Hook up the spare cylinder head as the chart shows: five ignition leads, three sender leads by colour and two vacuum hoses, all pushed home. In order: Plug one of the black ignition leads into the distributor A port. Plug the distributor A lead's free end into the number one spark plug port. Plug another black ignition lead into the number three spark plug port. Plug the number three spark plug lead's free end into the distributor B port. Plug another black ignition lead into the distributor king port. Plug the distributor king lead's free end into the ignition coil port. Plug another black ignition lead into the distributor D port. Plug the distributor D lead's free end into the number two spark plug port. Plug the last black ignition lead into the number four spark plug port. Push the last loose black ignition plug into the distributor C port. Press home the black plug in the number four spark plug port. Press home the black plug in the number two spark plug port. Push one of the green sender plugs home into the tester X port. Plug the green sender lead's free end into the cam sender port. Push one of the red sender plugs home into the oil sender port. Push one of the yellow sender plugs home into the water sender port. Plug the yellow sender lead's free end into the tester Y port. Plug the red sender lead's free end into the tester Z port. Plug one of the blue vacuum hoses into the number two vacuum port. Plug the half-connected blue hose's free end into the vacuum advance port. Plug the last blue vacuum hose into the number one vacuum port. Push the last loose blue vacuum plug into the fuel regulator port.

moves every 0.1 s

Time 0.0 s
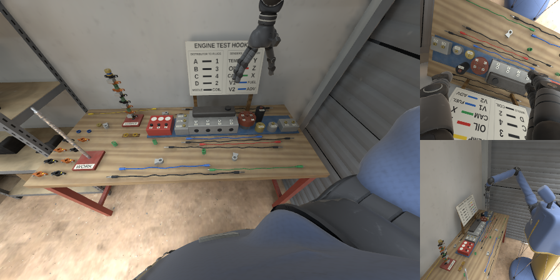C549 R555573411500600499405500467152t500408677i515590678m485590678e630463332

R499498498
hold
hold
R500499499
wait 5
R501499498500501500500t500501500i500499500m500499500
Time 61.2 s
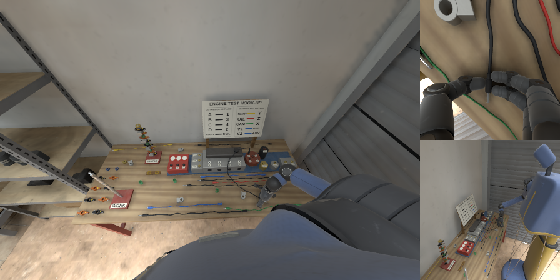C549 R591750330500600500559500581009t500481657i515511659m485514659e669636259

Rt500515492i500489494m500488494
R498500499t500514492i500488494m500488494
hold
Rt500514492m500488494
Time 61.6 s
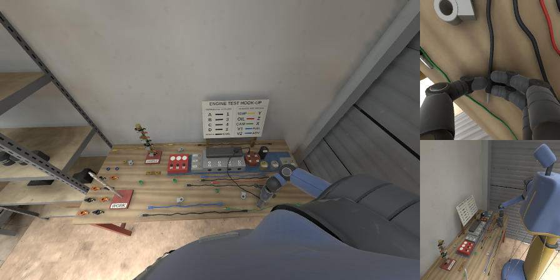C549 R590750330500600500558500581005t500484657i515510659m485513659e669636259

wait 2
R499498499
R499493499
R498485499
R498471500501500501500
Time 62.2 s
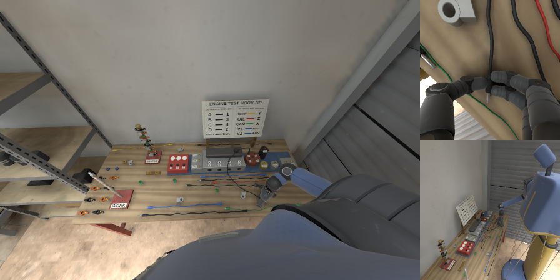C549 R590747330500600501559500581005t500484657i515510659m485513659e670635260

R498460503502501501500
R495453513507505504500e521467503
R490453524513509507500e520469486
R487453532518511510500e512481463
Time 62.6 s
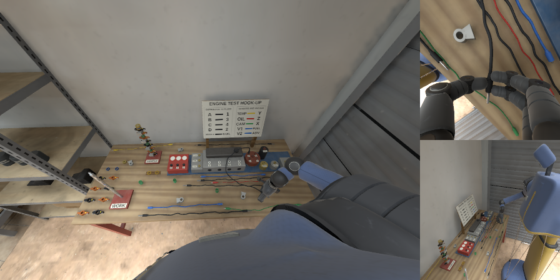C549 R588730336495599511564495577005t500484657i515510659m485513659e677624260

R486455536521512511500
R486455538522513512500
R486455538522513512500
R486456538523513511500
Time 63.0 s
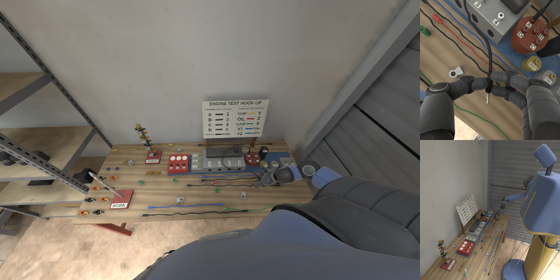C549 R582711353484590540578487561005t500484657i515510659m485513659e675626240

R487458537522513511500
R488459536522513510500
R487460536522513510500
R486461535521513510500
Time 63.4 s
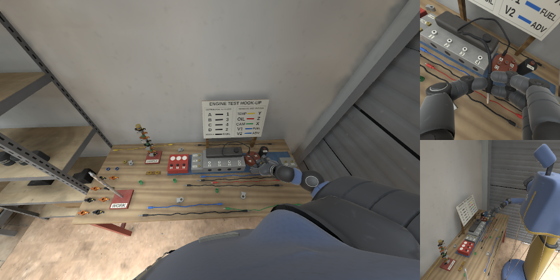C549 R577696367482575564588484544005t500484657i515510659m485513659e657644219

R486462535521512510500
R486463535521512510500
R486463534521512510500
R485463535521513510500e420547493
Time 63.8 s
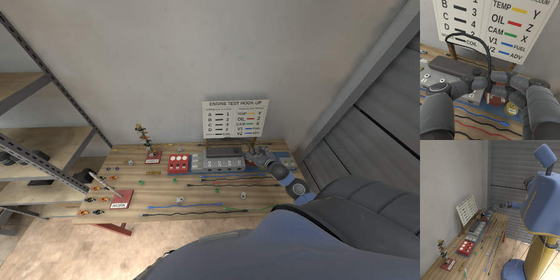C549 R571678384486549586597489523005t500484657i515510659m485513659e627666209

R483462537522514511500e442536510
R478465535521513511500e461527522
R467487520516509507500e452524512
R453512501509506503500e435523494
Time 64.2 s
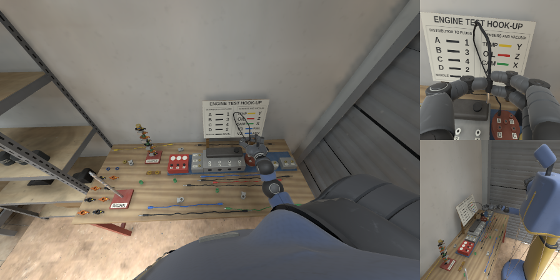C549 R563665397495524597600499505005t500484657i515510659m485513659e607678214

R444525487e430518481
R441528482
R441528481
R442529481501500501500e455502483
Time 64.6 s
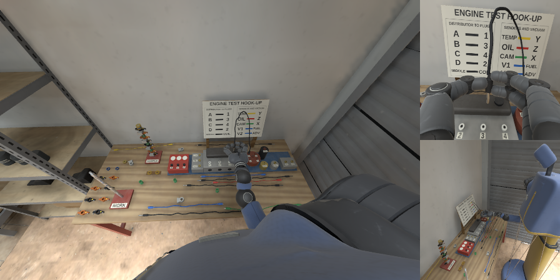C549 R540676392498521598600500502005t500484657i515510659m485513659e580684207

R443528482502500501500e481501494
R443529482503500500500e499502504
R444531482507500500500e505503510
R446535484511499500500e505504514
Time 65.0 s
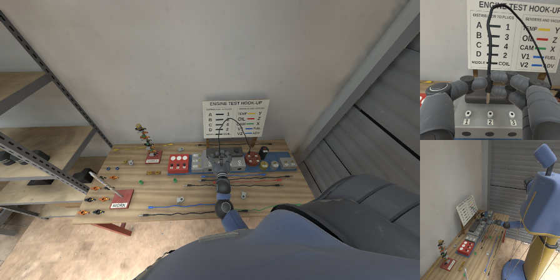C549 R516689384498515599600500502005t500484657i515510659m485513659e575685206

R458539492512499499500e500506518
R472541504512500499500e493508521
R486534517507500498500
R494524525502499497500
